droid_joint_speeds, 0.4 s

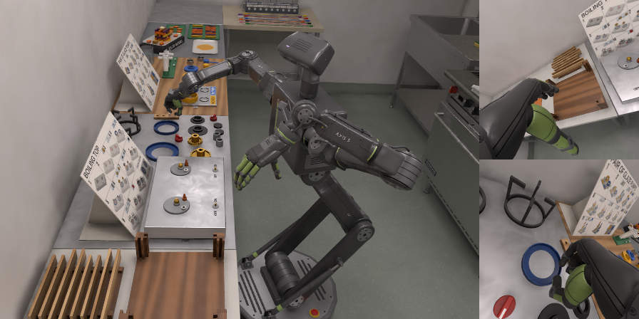R joints 116 89 -123 110 -129 77 -96, 409 -534 88, -1 0 -100, 54 -84 -1, 8, tips 17 30 107, 18 64 108, 7 43 74, -10 40 66, -21 39 60. L joints 34 110 4 120 108 -80 30, 332 373 354, 0 0 -100, -100 0 0, 96, tips 15 12 123, 21 -106 124, 4 -106 125, -13 -107 122, -28 -104 102. Torso joints 404. Base. Camera 706 1287 1060, -27 -79 -55, -95 29 5

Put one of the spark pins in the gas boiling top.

[-0.22, 0.04, 0.01, -0.71, 0.12, -0.62, -0.50, 0.91, 0.000, 0.000, 0.000, 0.000, 0.000, 0.000, 0.000, 0.000, 0.000, 0.000, 0.000, 0.000, 0.000, 0.000, 0.000, 0.00, 0.00, 0.00, 0.00, 0.00, 0.00, 0.00, 0.00, 0.000, 0.000, 0.000, 0.000, 0.000, 0.000, 0.000, 0.000, 0.000, 0.000, 0.000, 0.000, 0.000, 0.000, 0.000, 0.000, 0.000, 0.000, 0.000]
